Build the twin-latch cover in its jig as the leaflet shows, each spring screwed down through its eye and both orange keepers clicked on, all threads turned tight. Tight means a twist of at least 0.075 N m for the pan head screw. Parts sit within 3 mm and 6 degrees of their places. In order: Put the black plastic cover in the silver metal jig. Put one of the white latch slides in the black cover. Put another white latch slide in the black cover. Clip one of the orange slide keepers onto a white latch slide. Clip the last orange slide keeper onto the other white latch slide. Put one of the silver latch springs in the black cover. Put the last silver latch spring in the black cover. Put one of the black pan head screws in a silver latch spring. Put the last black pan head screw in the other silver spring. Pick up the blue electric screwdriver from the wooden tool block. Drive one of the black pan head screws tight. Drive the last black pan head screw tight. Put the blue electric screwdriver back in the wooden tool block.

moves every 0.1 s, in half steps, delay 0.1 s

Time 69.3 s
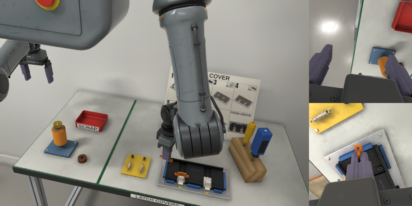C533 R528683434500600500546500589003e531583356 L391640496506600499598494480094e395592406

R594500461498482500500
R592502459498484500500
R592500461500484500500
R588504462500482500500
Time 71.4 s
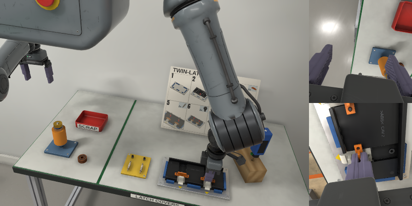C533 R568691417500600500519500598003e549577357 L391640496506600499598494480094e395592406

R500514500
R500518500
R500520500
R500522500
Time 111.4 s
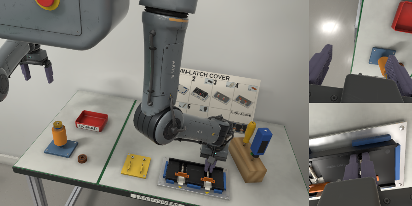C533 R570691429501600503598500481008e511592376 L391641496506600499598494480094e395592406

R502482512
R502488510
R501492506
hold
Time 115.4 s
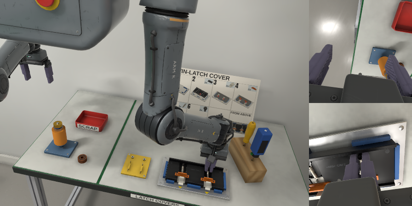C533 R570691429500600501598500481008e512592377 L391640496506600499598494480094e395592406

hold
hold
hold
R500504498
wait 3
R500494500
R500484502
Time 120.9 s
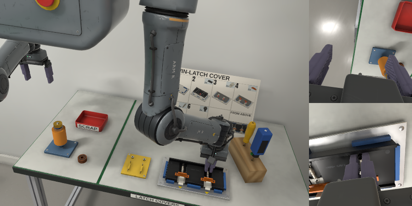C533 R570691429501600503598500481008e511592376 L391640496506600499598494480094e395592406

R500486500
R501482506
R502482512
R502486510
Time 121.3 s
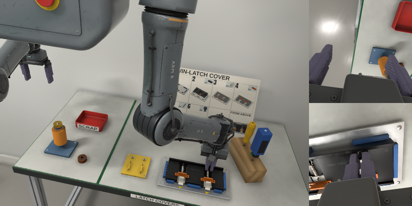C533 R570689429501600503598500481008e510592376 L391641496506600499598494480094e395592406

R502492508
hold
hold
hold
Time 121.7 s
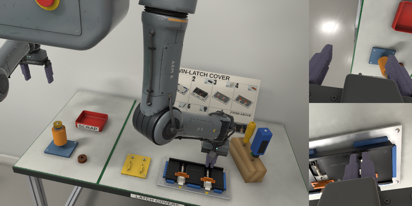C533 R571687431501600503598500481008e510592376 L391640496506600499598494480094e395592406

R498508492496500501500
R497514484494500501500
R500516488496500501500
R499514494
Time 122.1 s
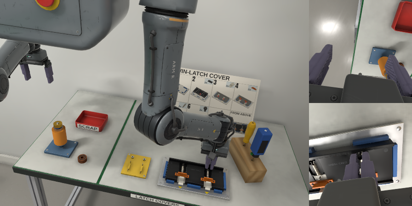C533 R570688430500600501598500481008e511592376 L391640496506600499598494480094e395592406

R500510500
R500506500
R500504500
hold
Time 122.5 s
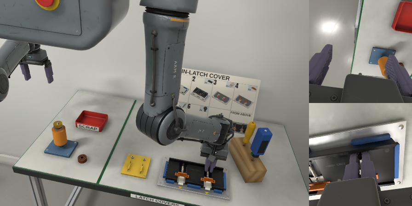C533 R570691429500600500598500481008e512592376 L391640496506600499598494480094e395592406

R500502500
hold
R500502500
hold
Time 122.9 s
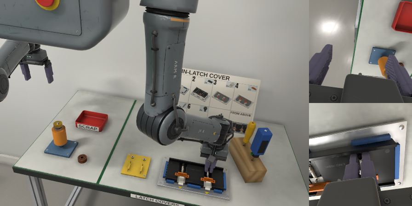C533 R570691429500600500598500481008e512592376 L391640496506600499598494480094e395592406

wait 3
R500502500
R500504500
R500504500
R500504500
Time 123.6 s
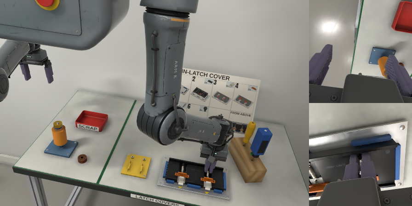C533 R570692429500600500598500481008e513592377 L391640496506600499598494480094e395592406

hold
hold
hold
R500500500500500500522
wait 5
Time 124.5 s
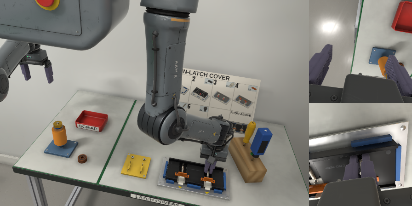C533 R570693429500600500598500481008e513592377 L391640496506600499598494480094e395592406

hold
hold
hold
hold
R500484500500502500540
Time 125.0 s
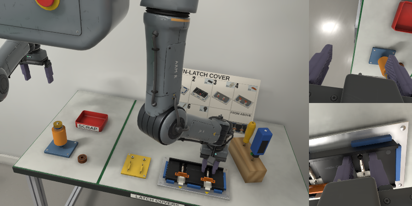C533 R570693429500600500598500481030e513592377 L391640496506600499598494480094e395592406

R500464500500510500500
R502444500500534500500
R502430500500556500500
R502422502500566500500
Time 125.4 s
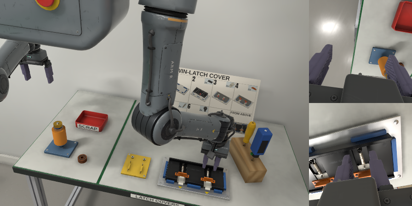C533 R571685429500600500595500469038e508592376 L391641496506600499598494480094e395592406

R504420501498570500500
R507420503498572500500
R507420503500570500500
R504420501500570500500
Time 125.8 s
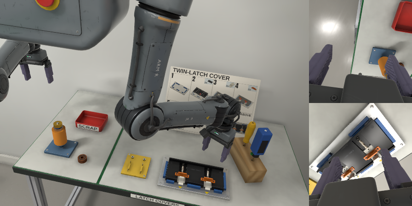C533 R571670429500600500572500430070e498591380 L391640496506600499598494480094e395592406

R506422501500570500500
R513428502500570500500
R519434502498570500500
R527444505498570502500
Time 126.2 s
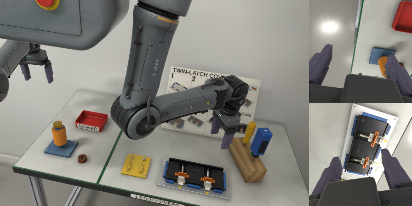C533 R573650429501600500519500402070e497591379 L391640496506600499598494480094e395592406

R536452507500570502500
R547464509500568500500
R556474507500568500500
R565484509500568500500
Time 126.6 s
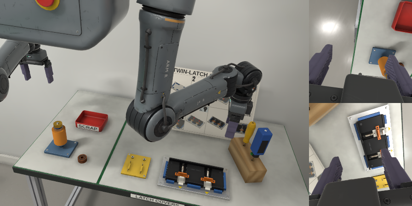C533 R581639431500600500466500406070e508592380 L391640496506600499598494480094e395592406

R571492510500568500500
R578496511500570500500
R580498511500570500500
R578500511500566498500
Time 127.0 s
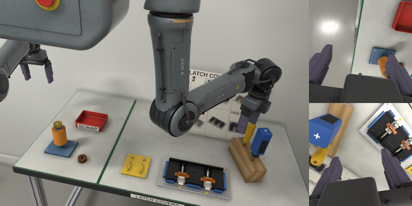C533 R594637432500600500427500432070e522592386 L391640496506600499598494480094e395592406

R573500510500562498500
R556500507500550500500
R538498505500534500500
R521500502500518498500
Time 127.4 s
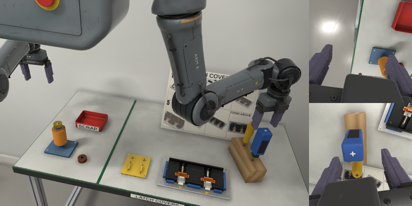C533 R612637435500600500402500479070e536589394 L391640496506600499598494480094e395592406

R511500502500508498500
R504500501
R502500500500500500500
hold
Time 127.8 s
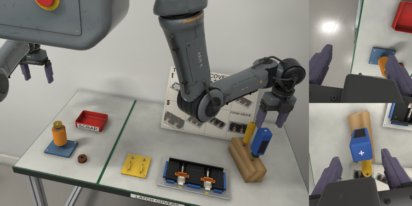C533 R615637435500600500401500488070e538588396 L391640496506600499598494480094e395592406

hold
hold
R498518498500496500500
R495536497500494500500
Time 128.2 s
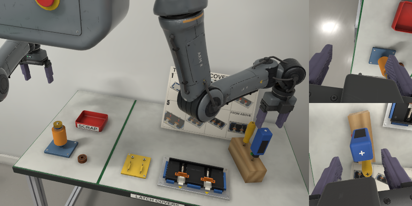C533 R615637435500600500401500488070e538588396 L391640496506600499598494480094e395592406

R496554499
R500566500
R500570500
R498564500
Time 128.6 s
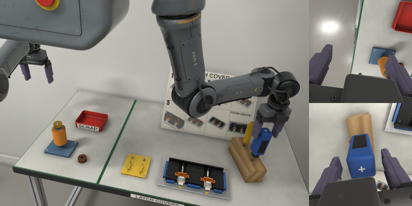C533 R615650435500600500401500485070e535589401 L391640496506600499598494480094e395592406

R500548500
R500532500
R500518500
R500510500
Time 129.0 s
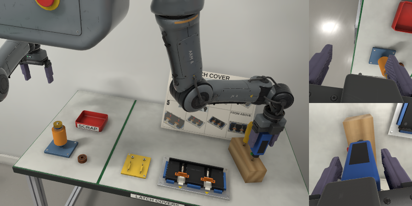C533 R615660435500600500401500485070e534588407 L391640496506600499598494480094e395592406

hold
R500500500
hold
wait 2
R500500500500502500460
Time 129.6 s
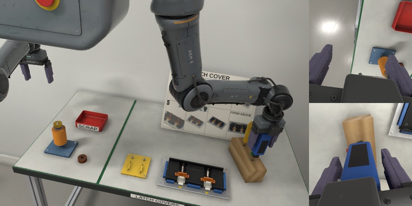C533 R615661435500600500401500485070e533588408 L391640496506600499598494480094e395592406

R500500500500506502460
R500500500500504502460
hold
hold
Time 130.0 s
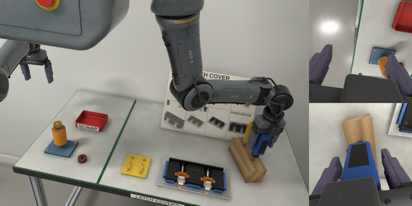C533 R615661435499600500401499488070e534588408 L391640496506600499598494480094e395592406

R498500500500500500460
R500500500500500500460
R500500500500500500490
R500500500500500500490
R500500500500500500490
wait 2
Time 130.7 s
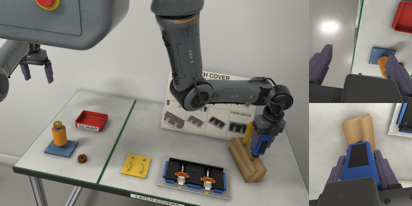C533 R615661435499600500401499488046e534588408 L391640496506600499598494480094e395592406

hold
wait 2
R500480500
R500458500
R502442502
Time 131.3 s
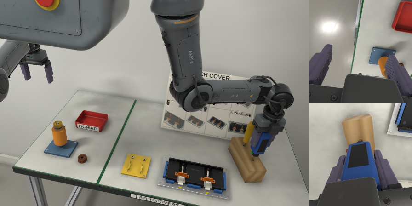C533 R614658435499600500401499488046e534588407 L391640496506600499598494480094e395592406

R500434502
R496430499
R481436498
R444462495
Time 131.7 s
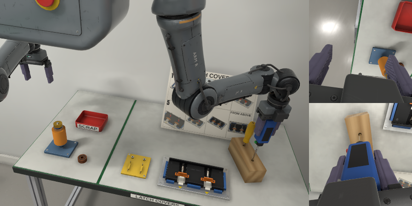C533 R613644435500600500401500488046e535589400 L391640496506600499598494480094e395592406

R411488491
R394502489500500500500
R398504490
R408510490
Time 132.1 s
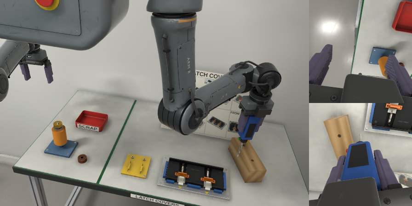C533 R594641433500600500401500488046e526592386 L391640496506600499598494480094e395592406

R414518491
R421524491
R431530493
R456532496
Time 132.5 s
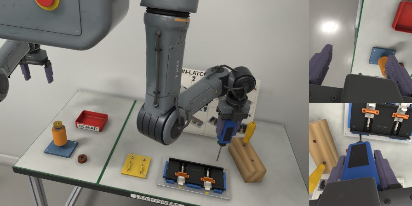C533 R577645431500600500401500488046e513592376 L391640496506600499598494480094e395592406

R479530498
R494520499
R498510500
hold
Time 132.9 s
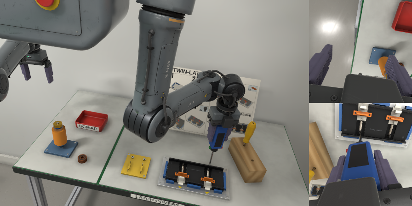C533 R570652430500600500401500488046e505592378 L391640496506600499598494480094e395592406

R502500500
hold
hold
hold
R500504500
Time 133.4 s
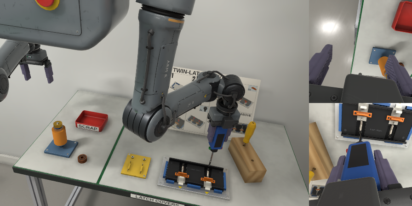C533 R571652430500600500401500488046e504592378 L391640496506600499598494480094e395592406

R498510500
R498510502
R500508500
R502508500
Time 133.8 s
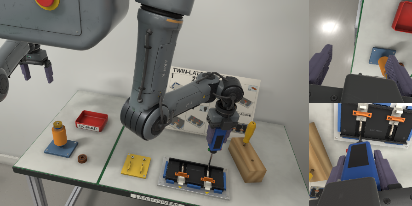C533 R570654431500600500401500488046e503592380 L391640496506600499598494480094e395592406

R500508500
R500508502
R498510500500500500500
R498510500
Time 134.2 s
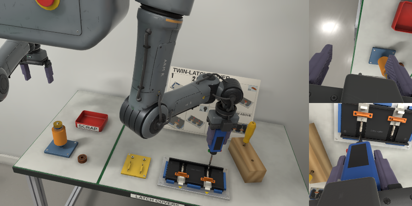C533 R571656431500600500401500488046e502592382 L391640496506600499598494480094e395592406

R498512498
hold
hold
hold
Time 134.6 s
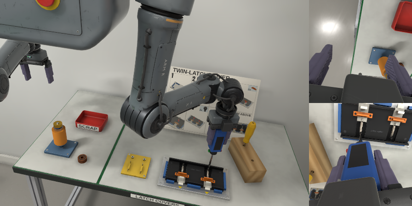C533 R571656431500600500401500488046e502592382 L391641496506600499598494480094e395592406

hold
R498512498
R498514498
hold
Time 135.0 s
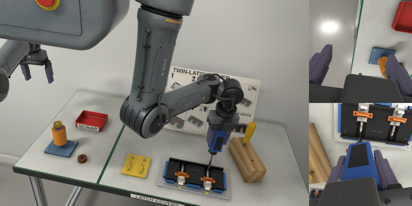C533 R571656431499600500401499488046e502592382 L391641496506600499598494480094e395592406

hold
hold
hold
hold
